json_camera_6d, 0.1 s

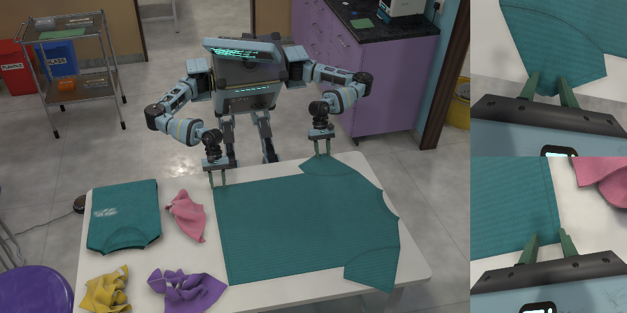R -72 125 1938, 11 98 19, -99 13 -9, 39. L 397 -9 2061, 12 98 19, -99 14 -9, 40. Base. Camera 2172, -5 -76 -65
{"right": {"position": [-0.072, 0.125, 1.938], "rotation": [0.112, 0.175, -0.978, -0.987, 0.130, -0.089], "gripper": 0.039}, "left": {"position": [0.397, -0.009, 2.061], "rotation": [0.117, 0.173, -0.978, -0.986, 0.140, -0.093], "gripper": 0.040}, "base": [0.000, 0.000, 0.000]}

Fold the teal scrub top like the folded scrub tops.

{"right": {"position": [-0.069, 0.126, 1.940], "rotation": [0.112, 0.175, -0.978, -0.987, 0.130, -0.089], "gripper": 0.031}, "left": {"position": [0.394, -0.007, 2.061], "rotation": [0.118, 0.181, -0.976, -0.986, 0.141, -0.093], "gripper": 0.032}, "base": [0.000, 0.000, 0.000]}
